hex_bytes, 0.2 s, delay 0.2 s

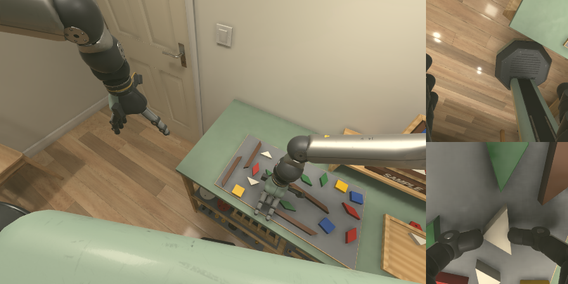R 230 708 238, -1 100 0, -45 0 -90, 23, tips 0 -23 129, 23 98 133, 0 18 131, -23 98 133. L -219 411 343, 0 100 0, 99 0 -17, 126, tips 0 76 145, 23 -74 147, 0 -74 147, -23 -74 147. Base. Camera 732, 0 82 58, 100 0 0

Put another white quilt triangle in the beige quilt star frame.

7FE80079D800800800F0580080D7FC8007ED8148007ED7FD8007ED814800800800800800800000800800800800800800800800800800800800800800800
